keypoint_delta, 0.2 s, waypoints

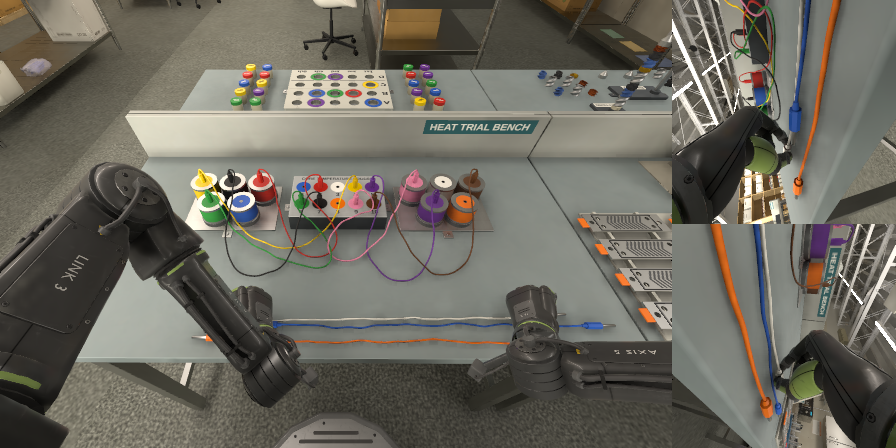R 410 580 248, 77 62 14, -14 -6 99, 2, tips 13 33 124, 16 56 126, 7 44 70, -10 40 62, -21 39 56. L -205 578 249, -76 61 21, -22 6 -97, 0, tips 11 -37 124, 18 -58 126, 6 -43 70, -10 -40 62, -21 -40 56. Base. Head 0 50. Camera 592, 0 77 64, 100 0 0

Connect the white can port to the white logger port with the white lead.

R500501500500499503501500494t504523492i505476490m500500497r500500497l501500499 L500502500501500497500501497t506480492i502522490m500500497r500500497l500500499 B500500500 E497498
